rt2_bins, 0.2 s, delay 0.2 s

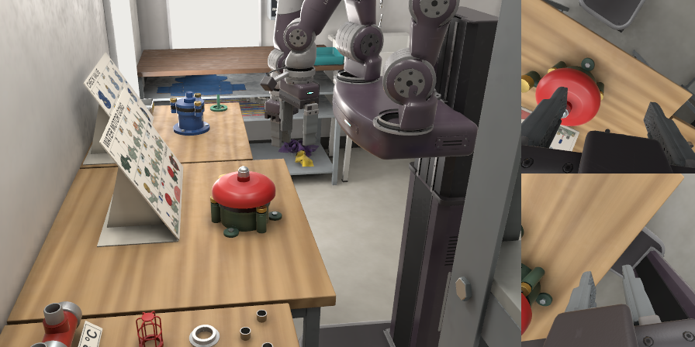R 285 -125 993, 0 0 -100, -69 -73 0, 34. L 283 117 1108, 0 0 -100, -35 94 0, 94. Base. Camera 487 1242 1545, -9 -90 -43, -99 11 -1

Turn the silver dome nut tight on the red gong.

1 128 128 128 128 128 128 162 128 128 128 128 128 128 0 128 128 128
